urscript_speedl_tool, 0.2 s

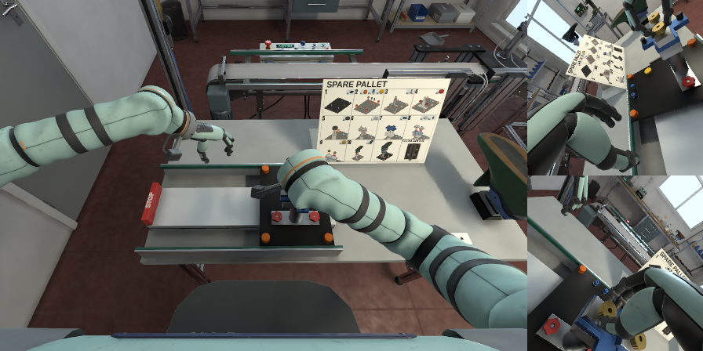R 62 466 291, -1 100 0, 10 0 99, 17, tips 13 24 104, 21 53 105, 5 54 105. L -120 469 387, 0 100 0, -87 0 -50, 46, tips 13 -10 105, 20 -68 106, 5 -69 105. Base. Head 0 54. Camera 719, 0 82 57, 100 0 0

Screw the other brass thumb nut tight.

speedl(in_tool([-0.002, -0.001, 0.000, 0.00, -0.03, -0.10]), a=5) # right
rq_move(246) # right
set_thumb([-0.014, -0.066, 0.021]) # right
set_index([0.010, 0.034, 0.010]) # right
set_middle([0.003, 0.029, 0.011]) # right
speedl(in_tool([0.000, 0.000, 0.000, 0.00, 0.00, 0.00]), a=5) # left
rq_move(109) # left
set_thumb([0.000, 0.000, 0.000]) # left
set_index([0.000, 0.000, 0.000]) # left
set_middle([0.000, 0.000, 0.000]) # left
set_base([0.000, 0.000, 0.00])
set_head([0.00, 0.00])
